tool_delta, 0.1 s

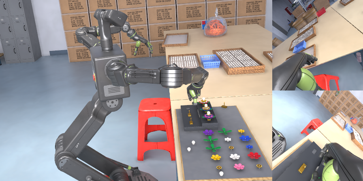R 243 716 1637, 0 100 0, -13 0 99, 27, tips 16 18 106, 16 76 108, 6 43 74, -10 40 66, -21 39 60. L 0 561 2230, 0 100 0, -98 0 -21, 96, tips 15 12 123, 21 -106 124, 4 -106 125, -13 -107 122, -28 -104 102. Base. Camera 815, -3 35 94, 100 9 0

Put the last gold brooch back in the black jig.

R491503499500500481499t499500500i500500500m500500500r500500500l500500500 B500500500
